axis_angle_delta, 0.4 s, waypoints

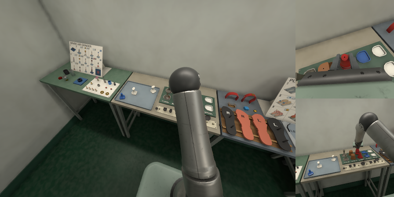R 743 51 103, 70 -20 -69, -28 -96 0, 28. Base. Camera 7 176 707, 63 22 -75, 33 -94 0

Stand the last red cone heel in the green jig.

position: 0.0 0.0 -2.4; gripper: 1.8
base: 0.0 0.0 0.0
